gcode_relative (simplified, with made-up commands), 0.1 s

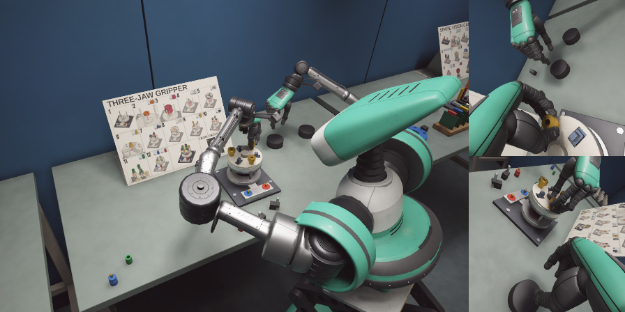R 518 -278 114, 0 0 -100, 18 98 0, 21, tips 15 22 124, 15 72 126, 6 44 74, -10 40 66, -21 39 59. L 500 -87 136, -1 1 -100, -39 92 1, 15, tips 18 -31 124, 26 -59 124, 7 -63 125, -11 -43 56, -22 -42 51. Base. Camera -61 700 840, 49 -61 -62, -77 -64 2

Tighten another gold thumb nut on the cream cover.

T1 G91 G1 X0.0 Y0.0 Z0.0 A0.0 B0.0 C0.0 S21.7
T2 G91 G1 X0.0 Y0.0 Z0.0 A-0.2 B0.2 C-6.5 S0.2
